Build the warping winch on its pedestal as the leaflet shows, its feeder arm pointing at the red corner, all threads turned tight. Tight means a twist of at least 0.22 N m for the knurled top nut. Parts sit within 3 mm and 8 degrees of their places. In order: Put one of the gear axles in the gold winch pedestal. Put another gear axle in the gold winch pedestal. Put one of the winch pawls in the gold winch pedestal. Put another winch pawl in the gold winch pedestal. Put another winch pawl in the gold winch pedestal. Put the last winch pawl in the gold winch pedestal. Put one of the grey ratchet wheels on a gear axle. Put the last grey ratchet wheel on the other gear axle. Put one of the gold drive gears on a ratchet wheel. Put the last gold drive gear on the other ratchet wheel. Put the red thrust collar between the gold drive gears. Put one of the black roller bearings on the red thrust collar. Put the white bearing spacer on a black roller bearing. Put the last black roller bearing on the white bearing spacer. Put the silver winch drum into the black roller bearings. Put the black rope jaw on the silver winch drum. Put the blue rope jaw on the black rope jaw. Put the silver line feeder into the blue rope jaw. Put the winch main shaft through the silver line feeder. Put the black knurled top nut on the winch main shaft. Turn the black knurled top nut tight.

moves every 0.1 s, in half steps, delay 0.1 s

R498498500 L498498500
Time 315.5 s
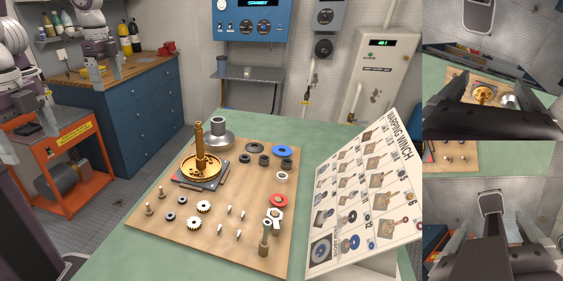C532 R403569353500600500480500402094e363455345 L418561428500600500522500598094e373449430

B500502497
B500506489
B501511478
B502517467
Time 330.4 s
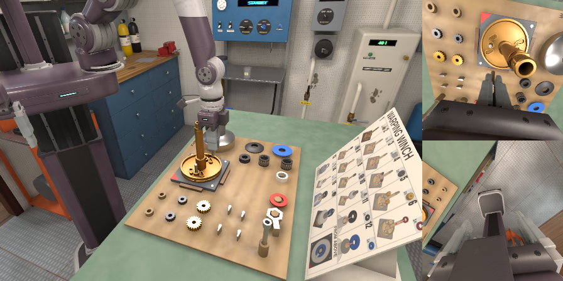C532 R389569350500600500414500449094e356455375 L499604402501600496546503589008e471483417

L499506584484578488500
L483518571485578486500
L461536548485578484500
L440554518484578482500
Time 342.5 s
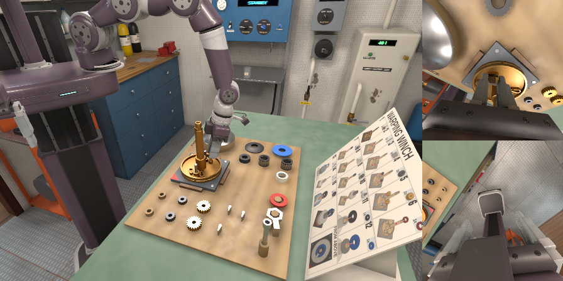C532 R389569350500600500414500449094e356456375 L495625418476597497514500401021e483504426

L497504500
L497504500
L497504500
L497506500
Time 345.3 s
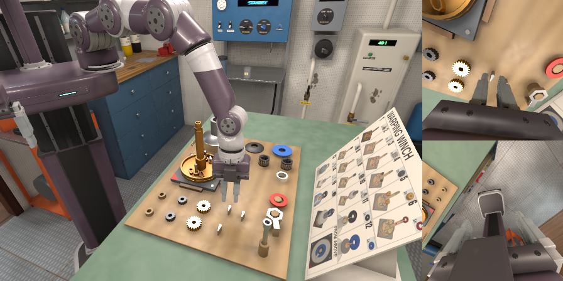C532 R390569350500600500414500449094e356455375 L507628368498599487599500487022e474513400

L497500503
hold
hold
hold
L499512501
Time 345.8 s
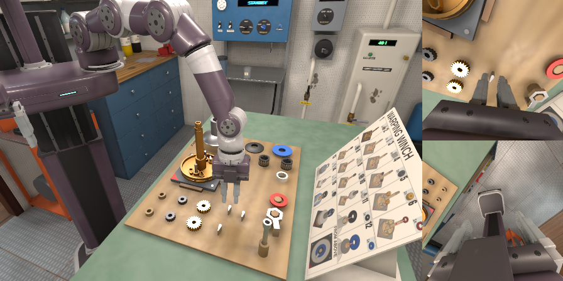C532 R389569350500600500414500449094e356455375 L507628368498599486599500487022e474514399

L499526501
L499528501
L499520501
L497510500
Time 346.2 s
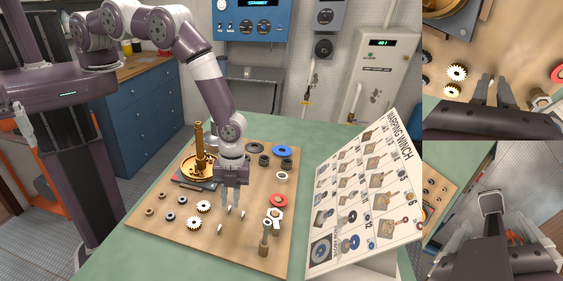C532 R390569350500600500414500449094e356455375 L508633368498599487599500486022e475519399

L496504502
L497500500
hold
hold
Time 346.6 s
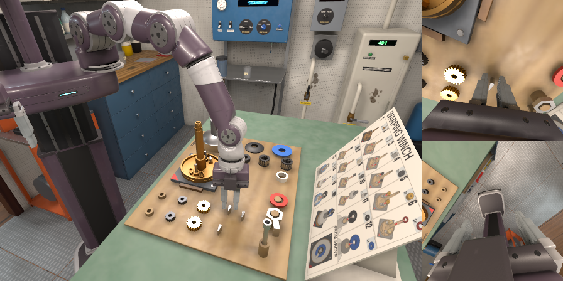C532 R389569350500600500414500449094e356455375 L508635368498599487599500486022e475521399

L499496501500500500478
hold
L497498500
hold
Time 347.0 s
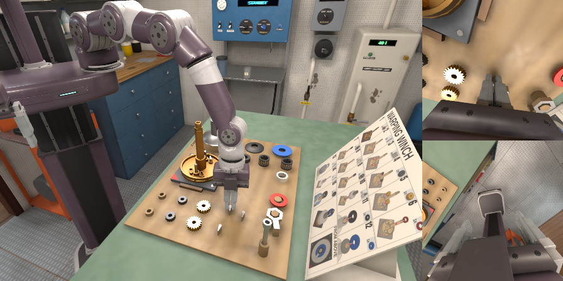C532 R390569350500600500414500449094e356455375 L508635368498599487599500486007e475521399

hold
hold
L497476506
L496456516500498500500
L496458548500494500500
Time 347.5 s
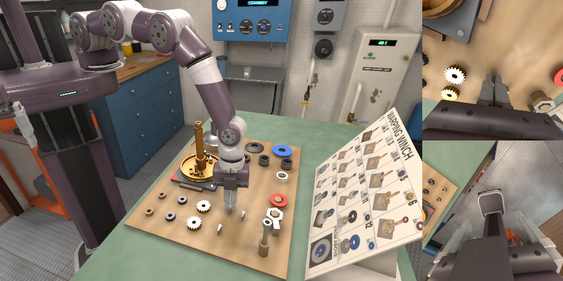C532 R390569350500600500414500449094e356456375 L508633368498599486599500486007e475519399

L496472584500490500500
L497480603500488500500
L498484610501486501500
L497486612501486501500
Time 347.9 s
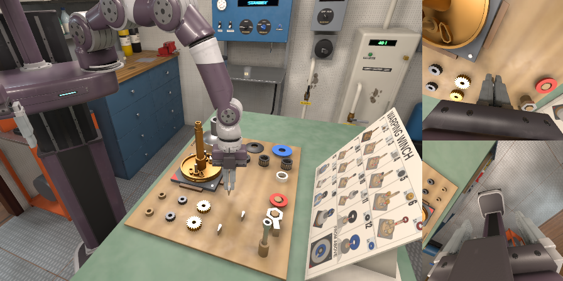C532 R389569350500600500414500449094e356455375 L508627382500599486600499493007e477508408

L496486611501486501500
L496484611501486501500
L494486612501486501500
L487486611501484499500
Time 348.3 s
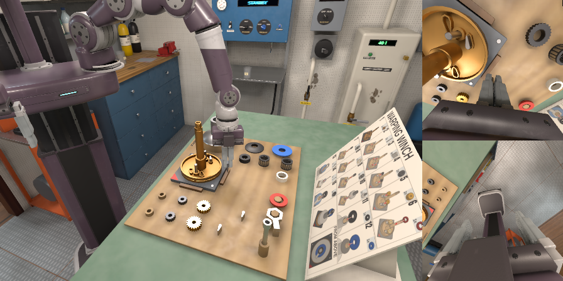C532 R390569350500600500414500449094e356456375 L508624405500599486600500503007e481502422

L476488608501484499500
L453490595501484501500
L429492579501484501500
L412494557503486500500
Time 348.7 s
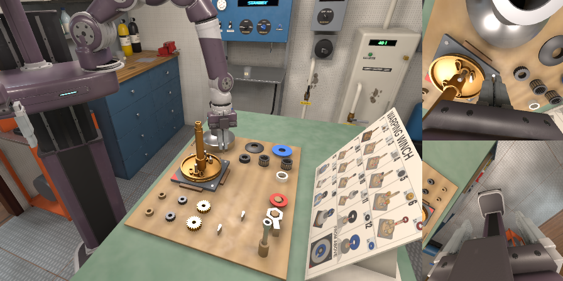C532 R390569350500600500414500449094e356456375 L504622427502599486599500514007e480498438

L406498533503486500500
L424500484501486501500
L451502444500486503500
L474514443499490501500
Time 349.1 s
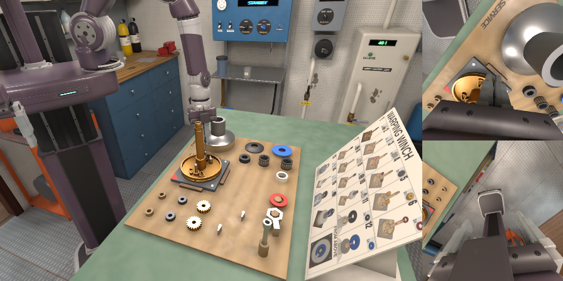C532 R389569350500600500414500449094e356456375 L487621434504599487597500524007e468496442

L489524468
L497516489
L499504499
hold
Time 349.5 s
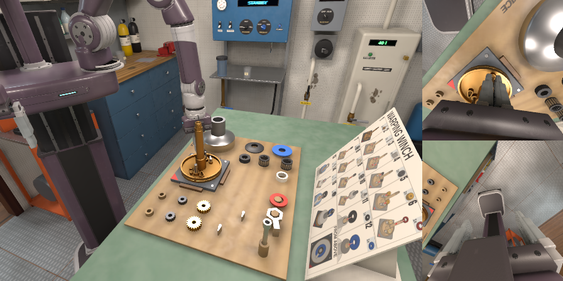C532 R390569350500600500414500449094e356456375 L484625426503599487596501529007e466499436

hold
hold
L497502500
L499506501
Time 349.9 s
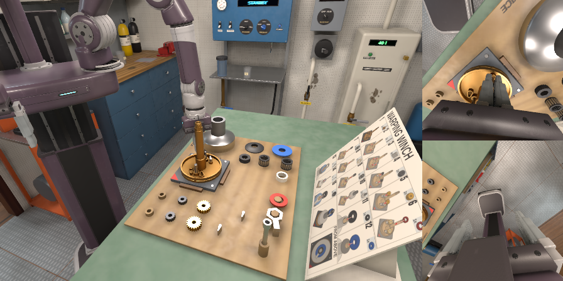C532 R389569350500600500414500449094e356456375 L483625426504599487596500529007e466499436

L499506501
L499506501
L496504502
L494504500
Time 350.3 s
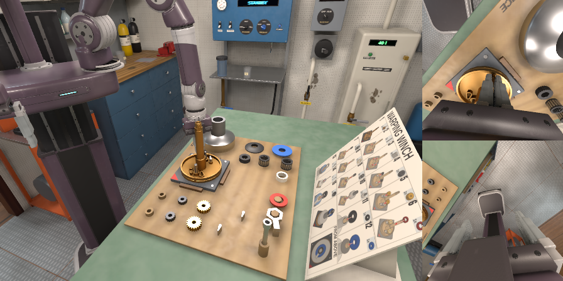C532 R390569350500600500414500449094e356456375 L484626426503599487596500529007e466501436

L497506500
L499508501
L499506501
hold
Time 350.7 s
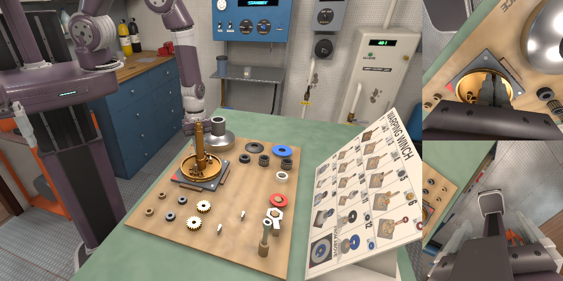C532 R389569350500600500414500449094e356456375 L483628426503599487596501529007e466502436

hold
hold
L499498501500498497510
L499498501500498497508
L497498500500500500500
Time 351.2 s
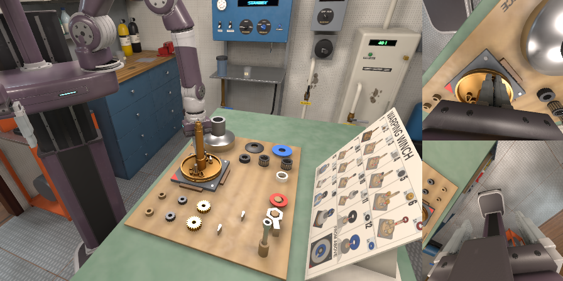C532 R389569350500600500414500449094e356456375 L483628426504599487596500529012e465503436

hold
L497484500
L501460501
Re499500501 L517442497500502500507e521444498
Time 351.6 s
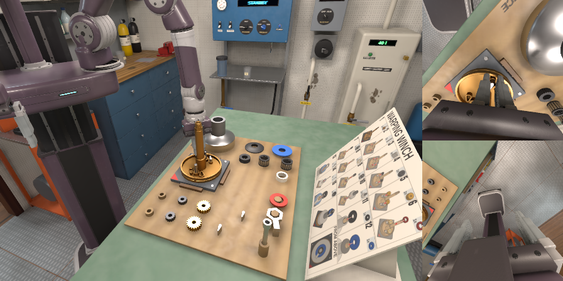C532 R390569350500600500414500449094e356456375 L484627426504599487596500529015e465502436

L545436493500508500500
L569438485500512500500
L581442474500516500500
L572456452500516500500
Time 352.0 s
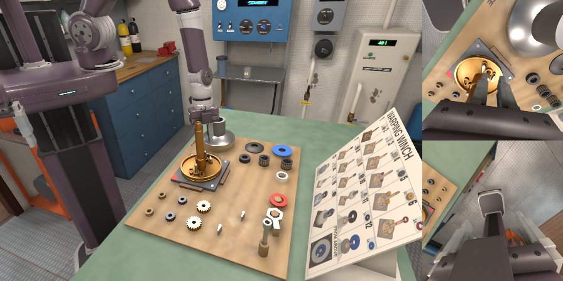C532 R389569350500600500414500449094e356456375 L493615424504599487597500525022e472490435

L552474423500516500500
L532492401500516500500
L513506392500516500500
L499516390500516500500
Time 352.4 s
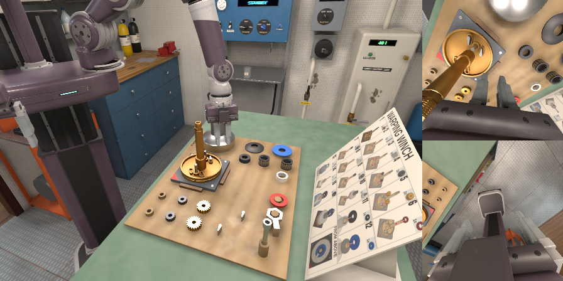C532 R390569350500600500414500449094e356456375 L505609409502599486599500513022e477487425

L490524390499516499500
L489530391499516499500
L486532392497516500500
L485530390497514500500
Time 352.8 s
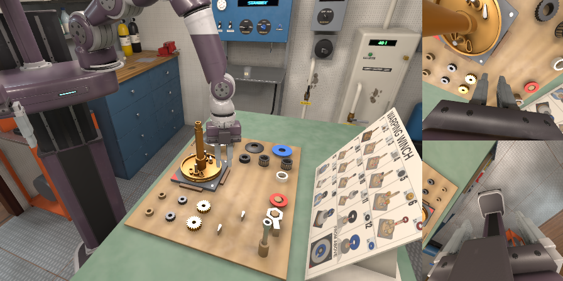C532 R389569350500600500414500449094e356456375 L504614386500599487600500502022e475495410

L485528390499514499500
L483530392499516499500
L485528396499514499500
L487530417497512500500
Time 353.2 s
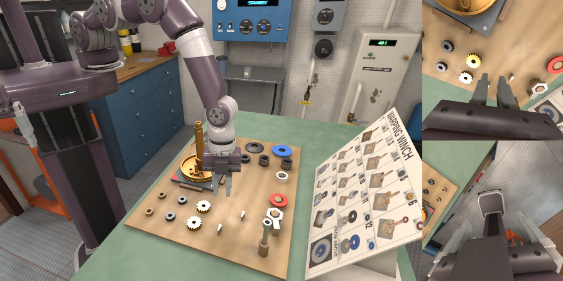C532 R389569350500600500414500449094e356456375 L501621363499599487600500491022e471506396

L491532451
L495528479
L497514494499502499500
hold
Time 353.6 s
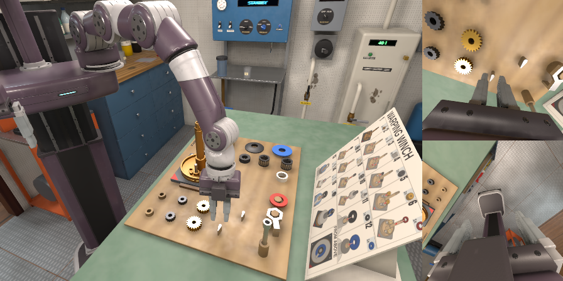C532 R389569350500600500414500449094e356456375 L500628352498599487599500485022e468516390

hold
hold
L499512501500498500500
L499526501500496500500
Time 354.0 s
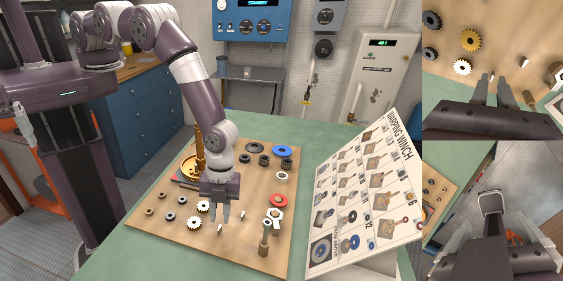C532 R389569350500600500414500449094e356456375 L500628351498599486599500485022e468517390

L499528501
L500520500
L499512501
hold
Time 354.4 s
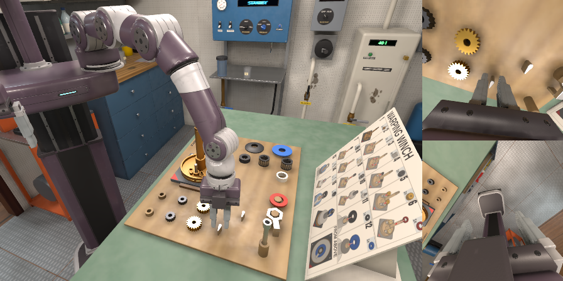C532 R390569350500600500414500449094e356456375 L500634351498599487599500486022e468522390

L497500500
hold
hold
L499498501500500500478
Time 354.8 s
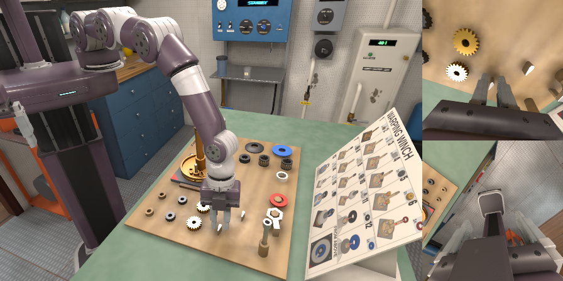C532 R389569350500600500414500449094e356456375 L500635351498599487599500486022e468523390

hold
hold
hold
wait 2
L496474504500496500500
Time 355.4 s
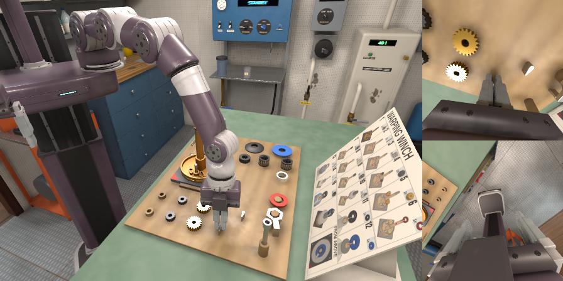C532 R389569350500600500414500449094e356456375 L500635351498599487599500486007e468524390

L495454509501484501500
L492460520504456504500
L488478533507426510500
L485488540507410510500
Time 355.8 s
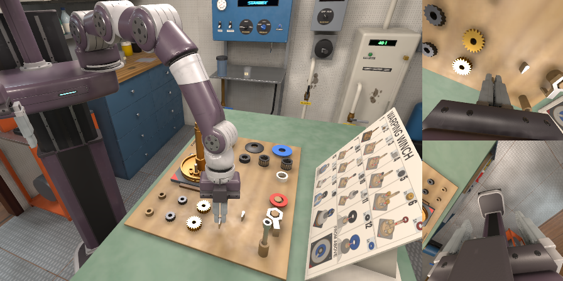C532 R389569350500600500414500449094e356456375 L499629353499599487600501501007e468516390

L485490543509406508500
L485492543509406508500
L486492542509406508500
L486490542509406505500
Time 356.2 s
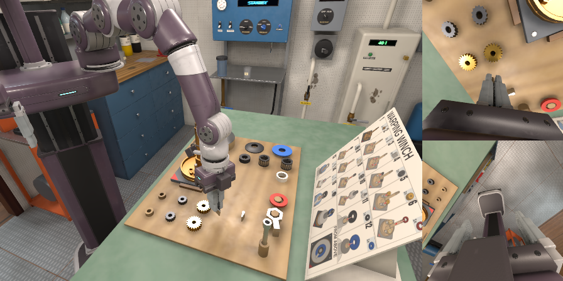C532 R389569350500600500414500449094e356456375 L497627362499600492577506563007e469511392

L486490544510404504500
L485492543509404503500
L486492542507404501500
L486490542507406501500
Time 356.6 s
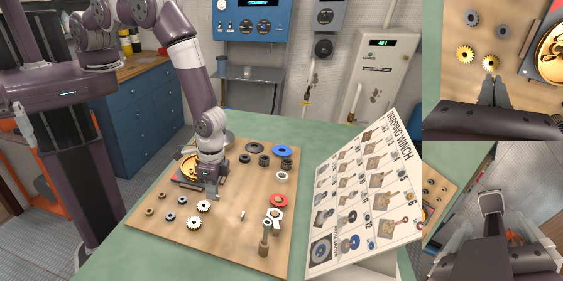C532 R389569350500600500414500449094e356456375 L494625371500600498518502598007e469506394

L485490543510404501500
L486492542508404500500
L485492543508404500500
L485490543508406497500
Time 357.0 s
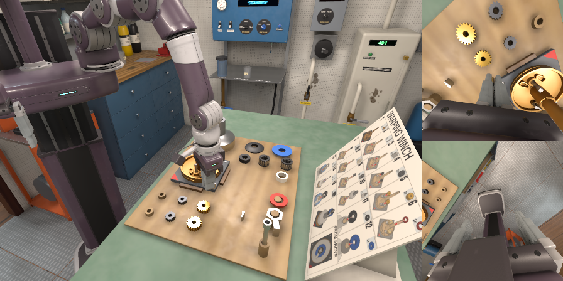C532 R389569350500600500414500449094e356456375 L492624379499600503451497587007e469503397

L485490543510406495500
L485492540510404495500
L485492540511404494500
L486492542511406494500
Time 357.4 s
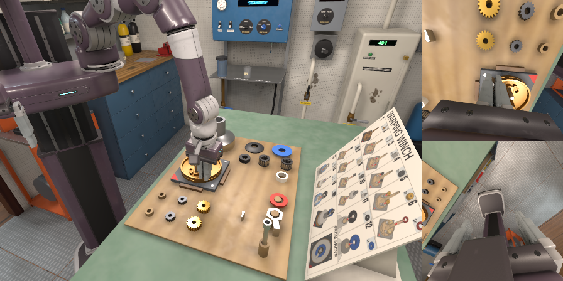C532 R389569350500600500414500449094e356456375 L489623388497600508407495535007e470500399

L486494539510414493500
L488506527508438494500
L492518514504466496500
L496516507503486497500
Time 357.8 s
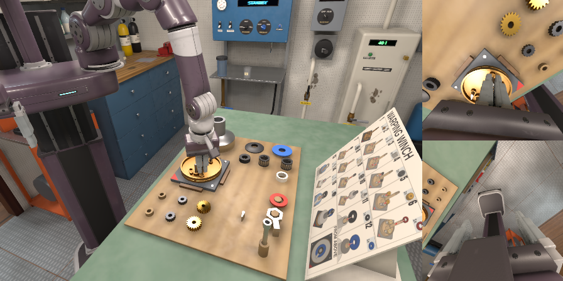C532 R389569350500600500414500449094e356456375 L487622396496599512403499477007e470499402

hold
hold
hold
L497498500
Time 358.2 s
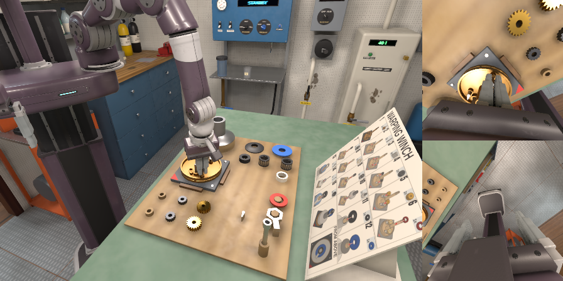C532 R390569350500600500414500449094e356456375 L487625396496599513404500471007e471501402

L497502500
L497506500
L497506500
L499504499
L497504500
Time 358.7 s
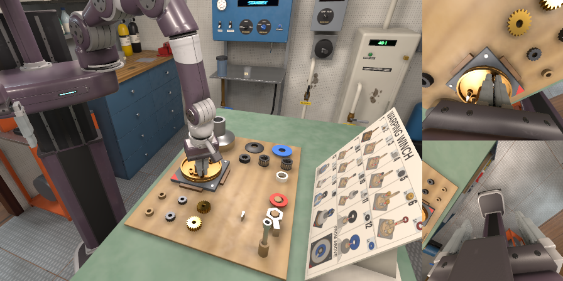C532 R390569350500600500414500449094e356456375 L487626396496599513404500471007e471502401

L497504500
L497504500
L497506500
hold
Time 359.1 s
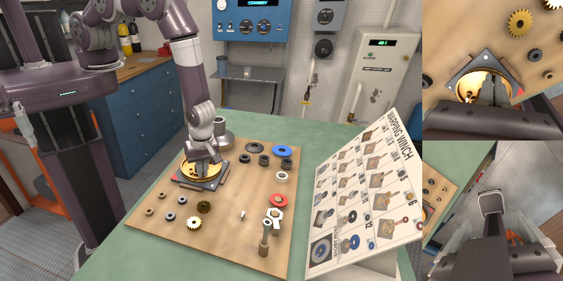C532 R389569350500600500414500449094e356456375 L487627396496599513404500471007e471503401

hold
hold
L497498500500500500510
L497498500500500500508
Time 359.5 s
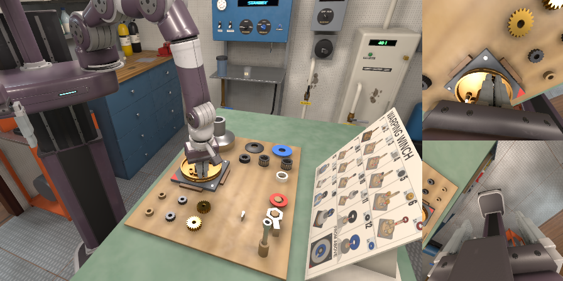C532 R390569350500600500414500449094e356456375 L487628396496599513404500471007e471504401

hold
hold
L499484501
L499462501499502501500
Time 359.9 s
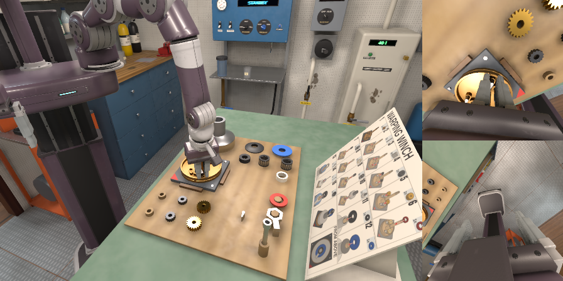C532 R389569350500600500414500449094e356456375 L487628396496599514404500471015e471504401

L505456491496520502521
L516470474493546505500
L527488459490568505500
L531498452487580505500
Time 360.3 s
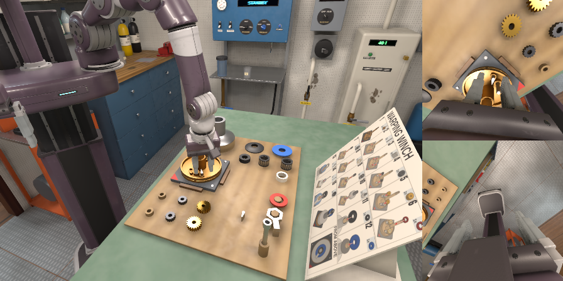C532 R389569350500600500414500449094e356456375 L489621394497599511401498487036e470499402

L532502451487586502500
L534502452489588500500
L534502452489588498500
L534502452490586493500
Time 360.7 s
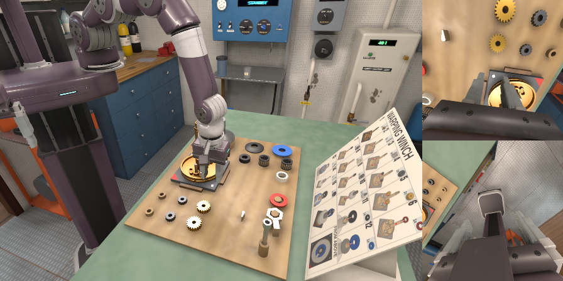C532 R390569350500600500414500449094e356456375 L496622383499600505411497546036e471502400

L534502452494586489500
L534502452497588486500
L536502452499586483500
L538502453502584480500
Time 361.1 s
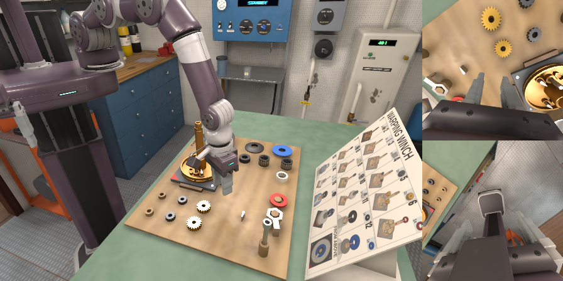C532 R389569350500600500414500449094e356456375 L504623373506600498456504590036e470506397

L535502453503584479500
L534500455505582477500
L528506464506564481500
L515518478505538488500
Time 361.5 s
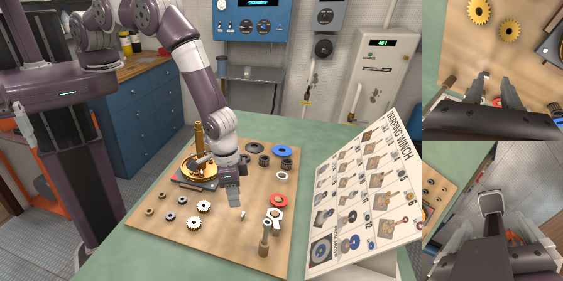C532 R390569350500600500414500449094e356456375 L512624363518598493516504599036e469511394

L505520491503518494500
L499512499
hold
hold
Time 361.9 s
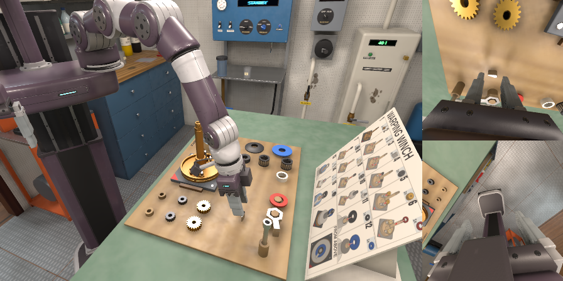C532 R390569350500600500414500449094e356456375 L514627360522597492534500594036e469515392

hold
L499512501499502499500
L500526500499506499500
L499528501
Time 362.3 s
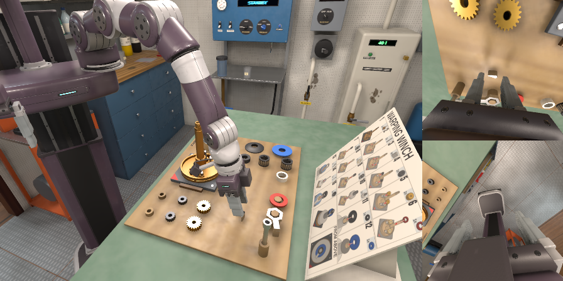C532 R389569350500600500414500449094e356456375 L514628360522597491535500594036e469516392

L499520501
L497512500
L497504500
L497498500
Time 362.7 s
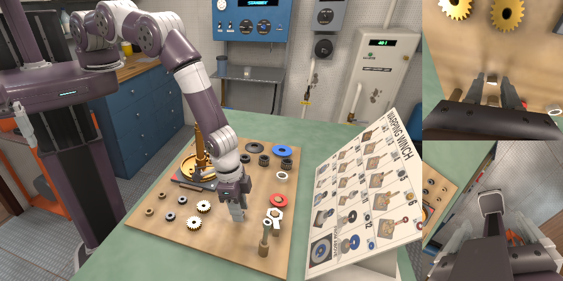C532 R390569350500600500414500449094e356456375 L514634360522597491536500593036e470521392

hold
L499498501500500500464
hold
hold
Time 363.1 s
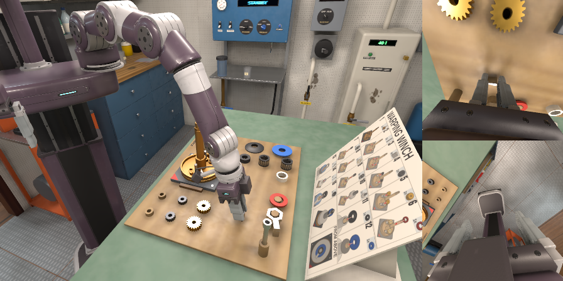C532 R389569350500600500414500449094e356456375 L514634360522597491536500593021e470522392

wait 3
L490474505503498500500
L481450512504496501500
L452446532509488505500
L418456553514478508500
